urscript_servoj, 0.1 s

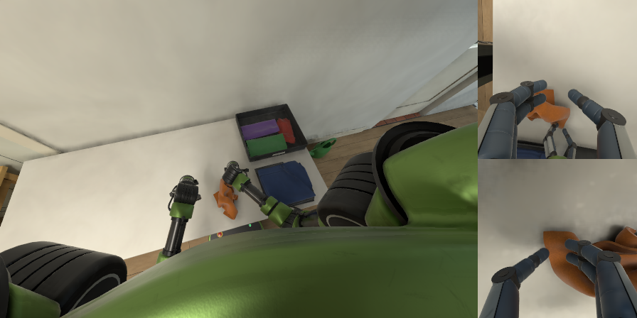R joints -32 -9 93 -33 -58 -123, 415 -72 39, -1 0 -100, -97 24 0, 24, tips 0 -21 145, 12 20 147, -12 20 147. L joints -25 -26 126 -24 -67 -143, 345 145 157, 0 0 -100, 98 17 0, 32, tips 0 25 146, 12 -24 147, -12 -24 146. Torso joints 771. Base. Camera 91 -16 955, 42 -12 -90, -26 -97 0
servoj([-0.5590, -0.1593, 1.6240, -0.5701, -1.0198, -2.1536]) # right
rq_move(207) # right
set_thumb([0.000, -0.021, 0.145]) # right
set_index([0.012, 0.020, 0.147]) # right
set_middle([-0.012, 0.020, 0.147]) # right
servoj([-0.4311, -0.4524, 2.1965, -0.4117, -1.1720, -2.4879]) # left
rq_move(191) # left
set_thumb([0.000, 0.025, 0.146]) # left
set_index([0.012, -0.024, 0.147]) # left
set_middle([-0.012, -0.024, 0.146]) # left
set_torso([0.771])
set_base([0.000, 0.000, 0.0000])

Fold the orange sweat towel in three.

servoj([-0.5525, -0.1566, 1.5808, -0.5735, -0.9742, -2.1383]) # right
set_thumb([0.000, -0.021, 0.146]) # right
set_thumb([0.000, 0.025, 0.145]) # left
set_index([0.012, -0.023, 0.147]) # left
set_middle([-0.012, -0.023, 0.147]) # left
set_base([0.000, 0.000, 0.0001])
